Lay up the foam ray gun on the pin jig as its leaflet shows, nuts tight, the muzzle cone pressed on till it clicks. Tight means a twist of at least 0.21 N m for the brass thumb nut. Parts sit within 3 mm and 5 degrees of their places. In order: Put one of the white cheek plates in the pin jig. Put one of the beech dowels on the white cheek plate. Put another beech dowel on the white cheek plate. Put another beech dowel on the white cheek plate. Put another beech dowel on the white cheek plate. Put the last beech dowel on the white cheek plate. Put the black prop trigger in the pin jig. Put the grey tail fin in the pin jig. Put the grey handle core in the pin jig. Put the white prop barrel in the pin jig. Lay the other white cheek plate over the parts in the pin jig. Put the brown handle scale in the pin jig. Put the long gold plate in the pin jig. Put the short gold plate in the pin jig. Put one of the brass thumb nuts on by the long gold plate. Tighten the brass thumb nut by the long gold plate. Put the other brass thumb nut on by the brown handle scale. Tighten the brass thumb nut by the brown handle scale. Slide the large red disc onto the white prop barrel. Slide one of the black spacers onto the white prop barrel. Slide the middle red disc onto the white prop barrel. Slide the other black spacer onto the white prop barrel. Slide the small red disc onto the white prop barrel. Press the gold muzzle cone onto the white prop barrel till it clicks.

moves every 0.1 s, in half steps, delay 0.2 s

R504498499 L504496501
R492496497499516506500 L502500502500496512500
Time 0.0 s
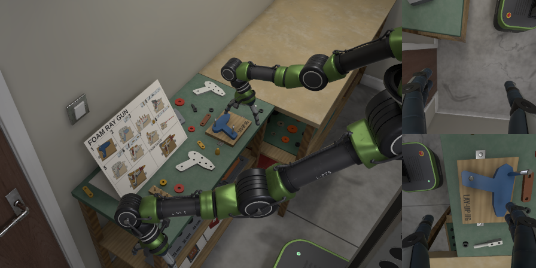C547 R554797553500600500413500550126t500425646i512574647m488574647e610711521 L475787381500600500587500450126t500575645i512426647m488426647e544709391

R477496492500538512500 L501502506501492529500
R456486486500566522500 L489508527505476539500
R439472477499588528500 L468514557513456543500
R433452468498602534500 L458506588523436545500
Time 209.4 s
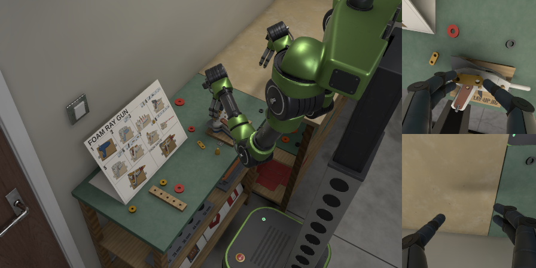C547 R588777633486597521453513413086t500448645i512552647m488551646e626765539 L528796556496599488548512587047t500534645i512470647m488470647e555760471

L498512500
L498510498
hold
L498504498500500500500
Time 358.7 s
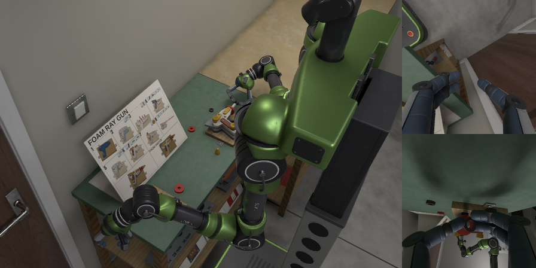C547 R550811586465563430593516467011t500485629i512511629m488516630e596767534 L438787396474597503411477461030t500524646i512476646m488477646e546775401

hold
R497498493502496498500
R493498491502492498500
R490498486502490498500
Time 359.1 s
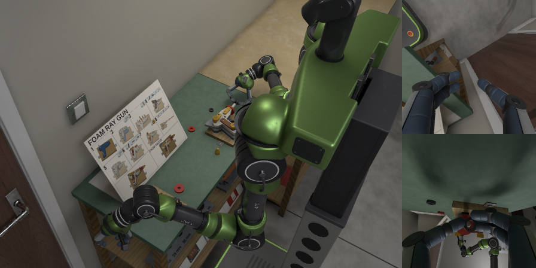C547 R550811586465563430593516468011t500485629i512511629m488516630e596767534 L438787396474597503411477461030t500524646i512476646m488477646e546775401

R490498486
R490498486
R492498486
R496498489t500503499m500494497
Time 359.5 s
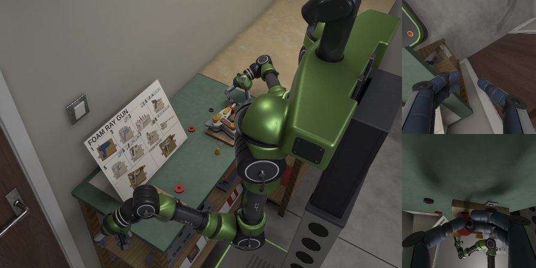C547 R548811584469564430595515472009t500486629i512511629m488515630e595767533 L438787396474597503411477461030t500524646i512476646m488477646e546775401

Rt500502500m500495498
Rt500501501i500501501m500496499
Rt500501500
Rt500501500m500497499
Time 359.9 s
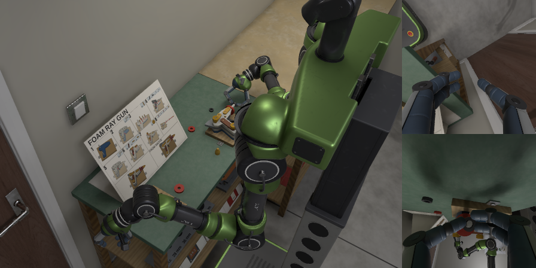C547 R548811583469564430595515472009t500486630i512511629m488514630e595767532 L438787396474597503411477461030t500524646i512476646m488477646e546775401

Rt500501499i500502501
R504498503t500501499m500498499
R507498507t500501499
R510498512
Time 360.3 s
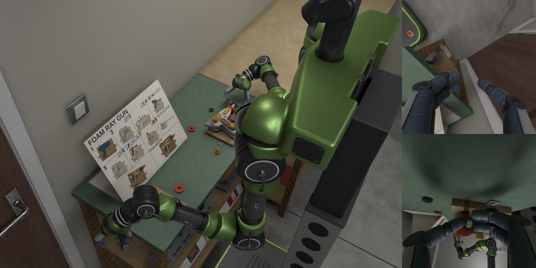C547 R548811583469564430595515472011t500485630i512513630m488515630e595767533 L438787396474597503411477461030t500524646i512476646m488477646e546775401

R510498514
R508498512t500502499
Rm500497499
Rt500503499i500499500
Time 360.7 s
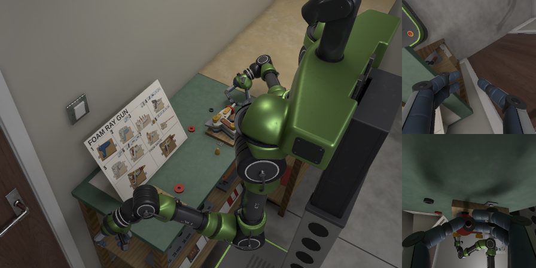C547 R549811585469564430595515472012t500485630i512513630m488515631e595766535 L438787396474597503411477461030t500524646i512476646m488477646e546775401

R502498498
Rt500503498
hold
Rt500502499i500501500
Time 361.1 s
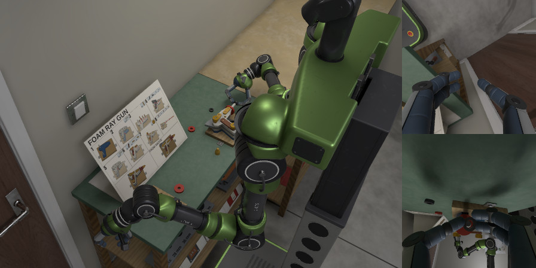C547 R550811586469564430595515472012t500485630i512512630m488516631e595766535 L438787396474597503411477461030t500524646i512476646m488477646e546775401

R499500494
R498500489500502502500
R496500487t500503499i500499500
R494498487t500503498m500495498
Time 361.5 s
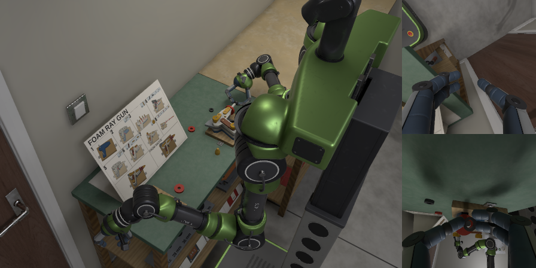C547 R549811585468564430595516472013t500484630i512513630m488516631e595766535 L438787396474597503411477461030t500524646i512476646m488477646e546775401

R494498487500500500500t500504498m500496499
R494498487t500502499
Rt500501500i500501500m500497499
Rt500501500
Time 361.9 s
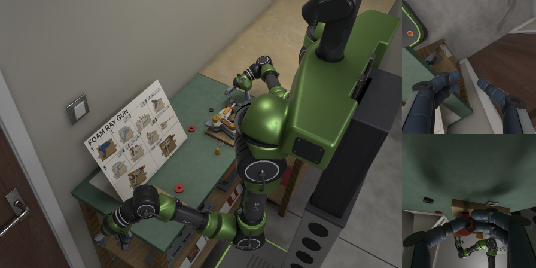C547 R548811583468563430594516471010t500486629i512512630m488515631e595767533 L439787396474597503411477461030t500524646i512476646m488477646e546775401

Rm500497499
R500498498
Rt500501499
hold
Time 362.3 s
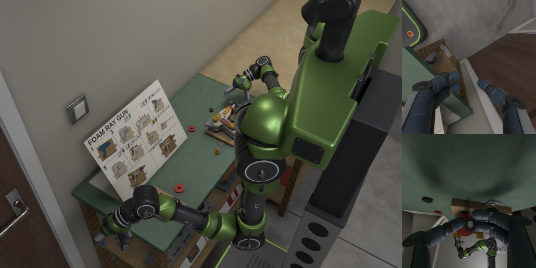C547 R548811583468563430594516471012t500485630i512513630m488515632e595767532 L438787396474597503411477461030t500524646i512476646m488477646e546775401

R497498491
R489498480m500497498
R483498469t500503499
R480498464i500499500m500496498
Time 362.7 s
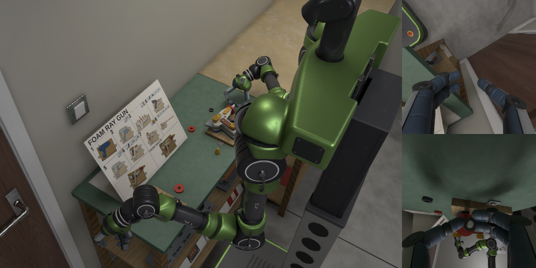C547 R547811582468563430594516471013t500484630i512513630m488516632e595768531 L438787396474597503411477461030t500524646i512476646m488477646e546775401

R482498466t500504498
R486498475m500495497
R491498484m500497499
R495500491t500502499
